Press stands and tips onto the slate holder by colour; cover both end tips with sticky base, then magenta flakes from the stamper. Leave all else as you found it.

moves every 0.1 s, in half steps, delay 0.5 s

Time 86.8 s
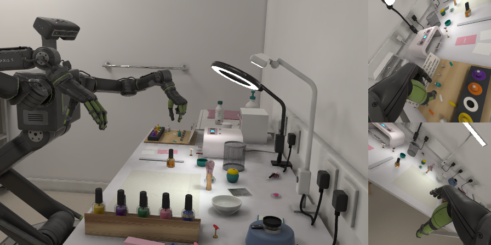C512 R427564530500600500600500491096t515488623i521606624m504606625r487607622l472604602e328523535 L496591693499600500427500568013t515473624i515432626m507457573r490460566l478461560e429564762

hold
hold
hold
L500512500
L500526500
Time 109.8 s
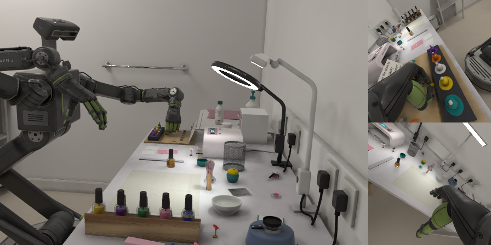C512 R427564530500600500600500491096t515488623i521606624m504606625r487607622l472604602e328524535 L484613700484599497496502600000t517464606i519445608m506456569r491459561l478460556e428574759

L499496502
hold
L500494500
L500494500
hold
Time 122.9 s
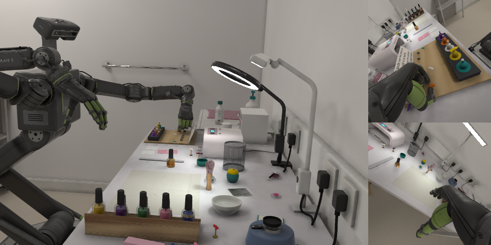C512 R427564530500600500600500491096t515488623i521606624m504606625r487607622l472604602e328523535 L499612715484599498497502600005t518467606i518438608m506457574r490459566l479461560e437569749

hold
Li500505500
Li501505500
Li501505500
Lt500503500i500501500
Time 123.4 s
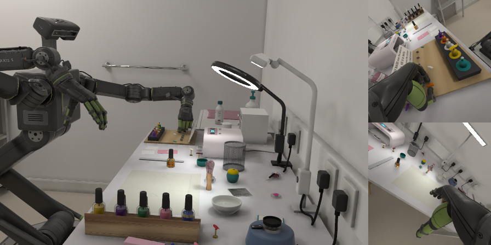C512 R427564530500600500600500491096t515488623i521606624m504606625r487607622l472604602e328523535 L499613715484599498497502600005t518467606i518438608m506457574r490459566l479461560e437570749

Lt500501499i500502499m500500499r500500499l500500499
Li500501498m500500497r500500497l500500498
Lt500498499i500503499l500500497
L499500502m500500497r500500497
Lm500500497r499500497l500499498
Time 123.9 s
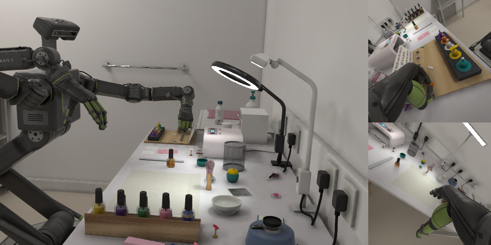C512 R427564530500600500600500491096t515488623i521606624m504606625r487607622l472604602e328523535 L500613714484599498497502600000t518464607i519444609m506457574r490459566l479461560e437570749

Ll500499498
Lm500500498r500499498
Lr500499499
hold
hold
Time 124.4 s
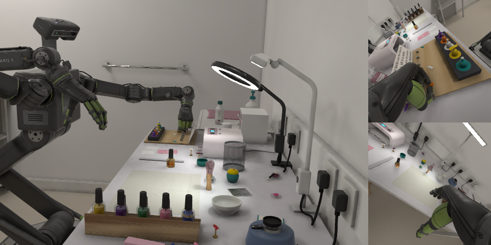C512 R427564530500600500600500491096t515488623i521606624m504606625r487607622l472604602e328523535 L499613715484599498497502600000t518464606i519445608m506457571r491460563l479461557e437570749

hold
hold
hold
L499498502
L499496502
L499494502
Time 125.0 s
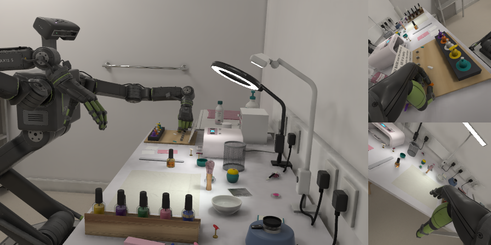C512 R427564530500600500600500491096t515488623i521606624m504606625r487607622l472604602e328523535 L499613715484599498497502600000t518464606i519445608m507457568r490459561l479460555e437570749

hold
L500494500
hold
hold
hold
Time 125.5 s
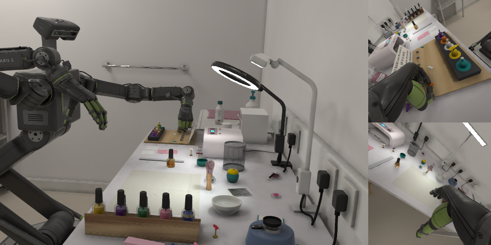C512 R427564530500600500600500491096t515488623i521606624m504606625r487607622l472604602e328523535 L499613715484599498497502600000t518464606i519445608m507457568r490459561l479460555e437570749

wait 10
Lt500498500i501503498
hold
hold
L499500502
L499504502i500502499
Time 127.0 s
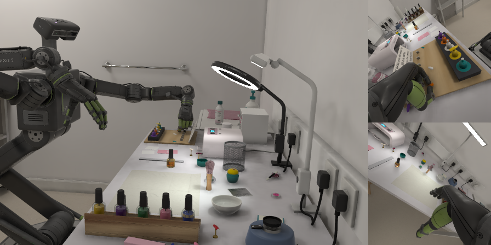C512 R427564530500600500600500491096t515488623i521606624m504606625r487607622l472604602e328523535 L499612715484599498497502600000t518464606i519445608m507457568r490459561l479460555e437569749

Lt500499500i500501500
Lt500501500i500499500
Lt500504500i500497500
Lt500506501i500495500
Lt500503500i499494500m500500502r500500502l500500501
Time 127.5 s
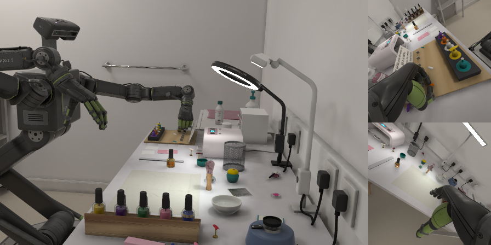C512 R427564530500600500600500491096t515488623i521606624m504606625r487607622l472604602e328523535 L499612715484599498497502600000t518464606i519445608m507457568r490459561l479460555e437569749

Lm500500504l500500502
Lm500500503
Lm500500503r500500502l500500502
Lr500501503
Lm500500502
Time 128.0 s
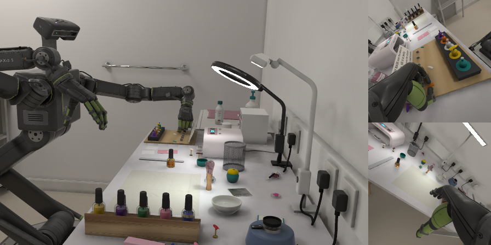C512 R427564530500600500600500491096t515488623i521606624m504606625r487607622l472604602e328523535 L499613715484599498497502600004t517468607i519442608m507457568r490459561l479460555e437570749

Ll501500501
Lr500500501
L497496501
L497484501l500501501e498488508
L499470502
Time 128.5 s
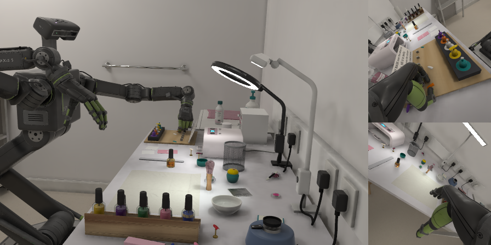C512 R427564530500600500600500491096t515488623i521606624m504606625r487607622l472604602e328523535 L499613715484599498497502600005t517468606i518438608m507457573r490459565l478460558e437570749

L502464501
L500468500
L499480502
L499492502
hold
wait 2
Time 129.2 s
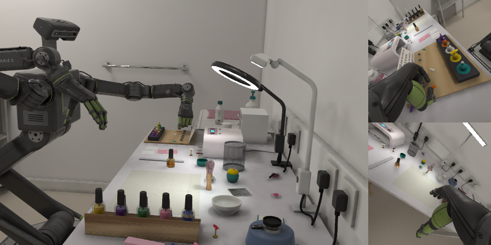C512 R427564531500600500600500491096t515488623i521606624m504606625r487607622l472604602e328524535 L499608715484599498497502600005t517468606i518438608m507457574r490460566l478461559e437567750

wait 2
L497514501
L495528502
L494532504
L496524503
L497516501
L498512499
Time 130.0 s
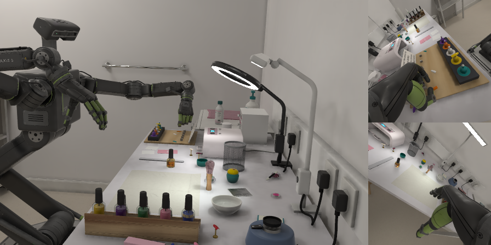C512 R427564530500600500600500491096t515488623i521606624m504606625r487607622l472604602e328524535 L499606715484599498497502600005t517468606i518438608m507457574r490460566l478461559e437566750

L499506502
hold
hold
hold
Lt500495500i500505500
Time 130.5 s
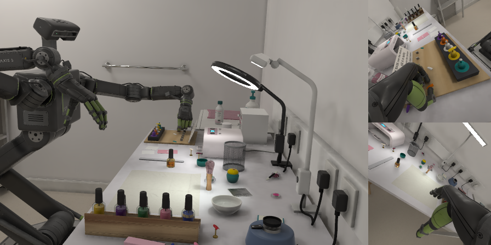C512 R427564531500600500600500491096t515488623i521606624m504606625r487607622l472604602e328524535 L498612715484599498497502600005t517468606i518438608m507457574r490460566l478461559e436569751

hold
hold
Li501505500
Li501505500
Lt500499500i501505500
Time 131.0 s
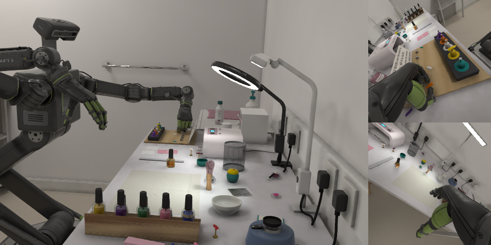C512 R427564530500600500600500491096t515488623i521606624m504606625r487607622l472604602e328524535 L498613715484599498497502600005t518468606i518438608m507457574r490460566l478461559e436570751

Lt500502499i500501499
Lt500500499i500501499m500500498r500500498l501499498
Lt500498499i500503499m500500497r500500497
L499500502m500500497l501500497
Lm500500497r500500497l500500498
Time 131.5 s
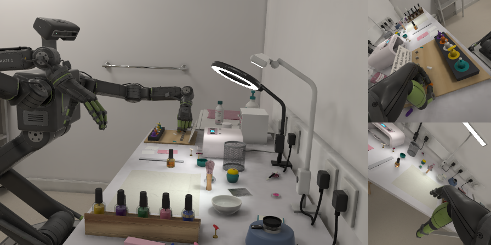C512 R427564530500600500600500491096t515488623i521606624m504606625r487607622l472604602e328524535 L499613715484599498497502600000t518463606i519444608m507457574r490460566l478461559e436570751

Ll500500498
Lm500500498r500499498
hold
hold
hold
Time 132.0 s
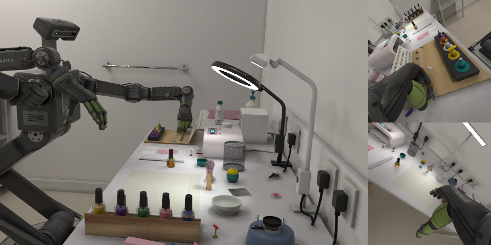C512 R427564530500600500600500491096t515488623i521606624m504606625r487607622l472604602e328524535 L498613715484599498497502600000t518464606i519445608m507457571r490460564l479460557e436570751

L499498502
hold
L499496502
L499494502
hold
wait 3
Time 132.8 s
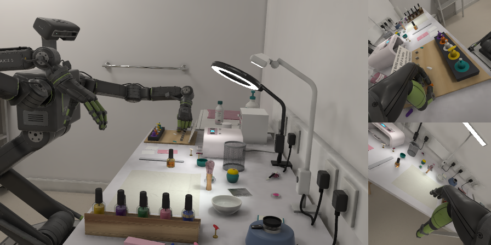C512 R427564530500600500600500491096t515488623i521606624m504606625r487607622l472604602e328524535 L498613715484599498497502600000t518464606i519446609m507457569r490459561l479460555e436570751

hold
hold
L499498502
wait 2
L493498496500486500500t500499500i501502498
L487498494500470500500
L483500494498462499500
L481500493499462497500m500500501r500500501
L481500493501462498500l500500501e456500550
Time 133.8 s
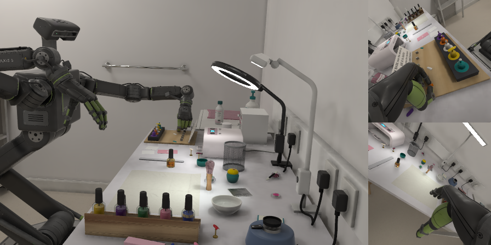C512 R427564530500600500600500491096t515488623i521606624m504606625r487607622l472604602e328524535 L498612715484599498497502600000t518464606i519446609m507457569r490459561l479460555e436569751

L486498493500466500500
L491500496499478502500i500501499
Lm500500501
hold
L499498502498500499500
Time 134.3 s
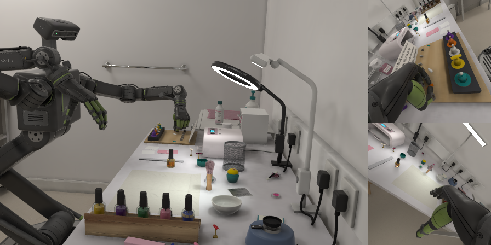C512 R427564531500600500600500491096t515488623i521606624m504606625r487607622l472604602e328524535 L495612713486599494469502595000t518465607i519446608m507457569r490459561l479460555e428572761

Lr500500501
hold
hold
L500496500
L500492500
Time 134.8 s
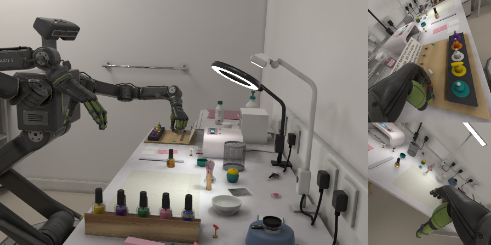C512 R427564531500600500600500491096t515488623i521606624m504606625r487607622l472604602e328524535 L493612712486599492457502590000t518464607i519446608m507457570r490459562l479460556e423572766

L500486500
L499482502
L501476503
L501474503
L500474500
L498472499
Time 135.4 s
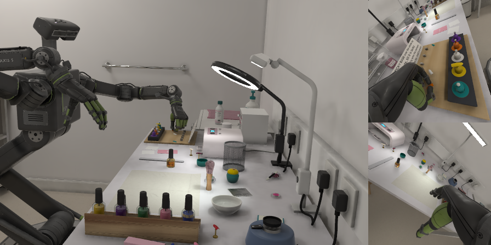C512 R427564531500600500600500491096t515488623i521606624m504606625r487607622l472604602e328524535 L493612712486599491457502590000t518464607i519446608m507457570r490459563l479460556e423572767

L498472499
L498474499
L495476493
L489478486
L485486480
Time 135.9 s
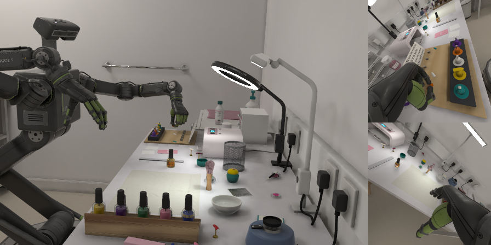C512 R427564531500600500600500491096t515488623i521606624m504606625r487607622l472604602e328524535 L493605712486599491457502590000t518464607i519446608m507457570r490459563l479460556e423570767

L483494476
L483498476
L480500477
L480500477
L481498475
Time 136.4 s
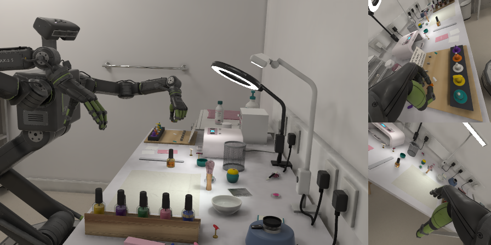C512 R427564531500600500600500491096t515488623i521606624m504606625r487607622l472604602e328524535 L491599710486599491457502590000t518464607i519446608m507457570r490459563l479460556e424568767

L483498476
L481500475e498494504
L481500475
L483498476
L483498476
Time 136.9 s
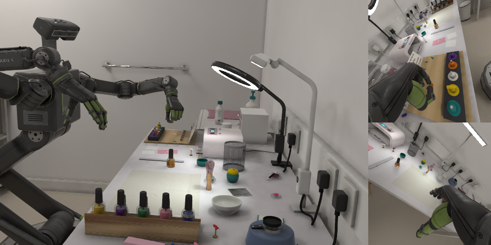C512 R427564531500600500600500491096t515488623i521606624m504606625r487607622l472604602e328524535 L486599703486599491457502590000t518464607i519446608m507457570r490459563l479460556e422568768

L481500475
L480500477
L480500477
L481498475
L481498475
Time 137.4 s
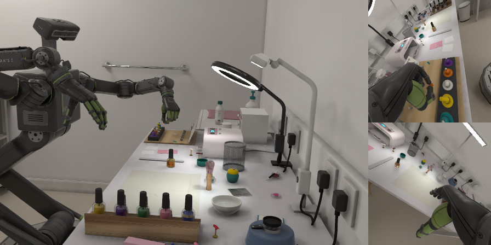C512 R427564531500600500600500491096t515488623i521606624m504606625r487607622l472604602e328524535 L482599696486599491457502590000t518464607i519446608m507457570r490459563l479460556e422568768

L483498476
L483498476
L481498475
L482500478
L487504485
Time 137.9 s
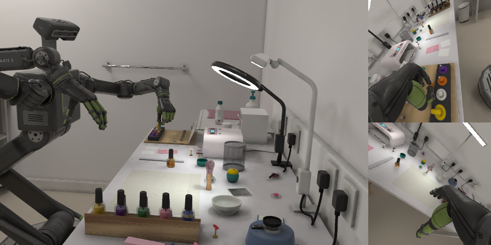C512 R427564530500600500600500491096t515488623i521606624m504606625r487607622l472604602e328524535 L476599690486599491457502590000t518464607i519446608m507457570r490459563l479460556e422568768

L495506493
L497504496
hold
hold
hold
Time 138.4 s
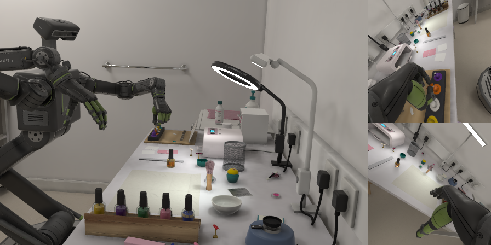C512 R427564530500600500600500491096t515488623i521606624m504606625r487607622l472604602e328524535 L471599683486599491457502590000t518464607i519446608m507457570r490459563l479460556e423569767

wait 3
L497502505
L496504507
L498506504
L500506500
L502506501
L502504501
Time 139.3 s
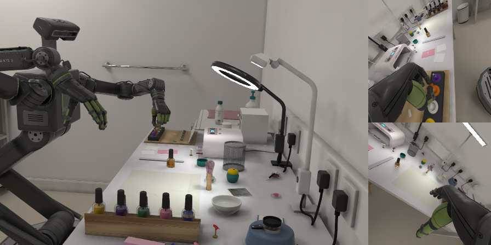C512 R427564530500600500600500491096t515488623i521606624m504606625r487607622l472604602e328524535 L471600682486599491457502590000t518464607i519446608m507457570r490459563l479460556e423569767

hold
hold
hold
Lt500499499i500501500
Lt500500501i500501500
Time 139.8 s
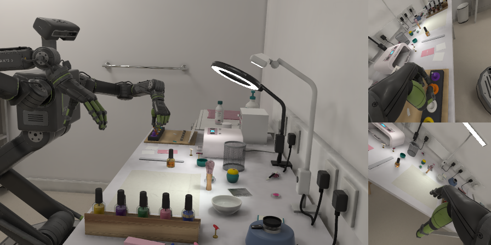C512 R427564530500600500600500491096t515488623i521606624m504606625r487607622l472604602e328524535 L471601683486599491457502590000t518464607i519446608m507457570r490459563l479460556e422570767

Lt500502500i500498500
Lt500505501i500495500
Lt500505501
Lt500502500i499495500m500500501r500500501l500500501
Lm500500503r500500502l500500502
Lt500499499
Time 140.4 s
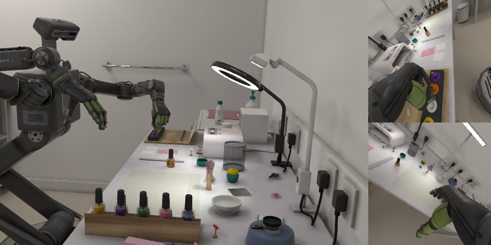C512 R427564530500600500600500491096t515488623i521606624m504606625r487607622l472604602e328524535 L471602683486599491457502590000t518464607i519446608m507457570r490459563l479460556e423570767

L499496502r500500502l500500502
L499490502m499500501r500501501
L499486502r500501501
Lm500500501
hold
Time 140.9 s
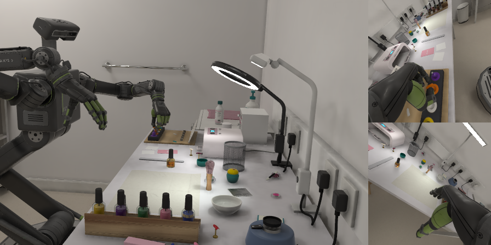C512 R427564530500600500600500491096t515488623i521606624m504606625r487607622l472604602e328524535 L471602683486599491457502590005t518468607i518439608m507457571r490459564l478460557e423570767

hold
L502498501506500487500t500495500i500505500
L504498502511500477500
L502498501509500482500i501505500
Li501505500
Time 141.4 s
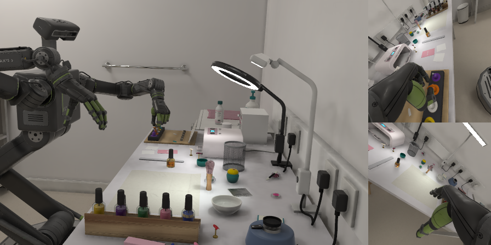C512 R427564530500600500600500491096t515488623i521606624m504606625r487607622l472604602e328524535 L471600683486599491457502590005t518468607i518439608m506457573r490460566l478461559e423569767

L501504503t500499500i501505500
L501506503t500504500i500503500
Lt501497497i501505497m500500499r500500499l501500499
L499502502t501487492i502512492m500500497r500500497l501500498
Lt503479487i504518487l501500497
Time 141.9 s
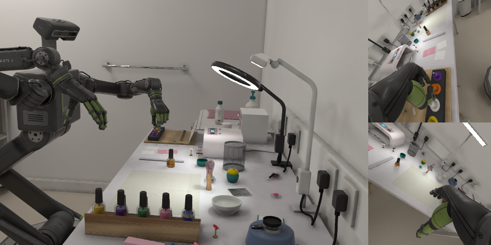C512 R427564530500600500600500491096t515488623i521606624m504606625r487607622l472604602e328524535 L471600683497600497457502590000t518463607i518443608m507457574r490460566l478460559e422568768

Lm500500497r500500497
Lt502485492i502512492m500500497r500500497l501500498
Lt501489495i502508495m500500497r500500497l500500498
Lt501494497i501504497m500500497r500500497l500500498
Lt500499499i500499500m500500497r500500497l500500498
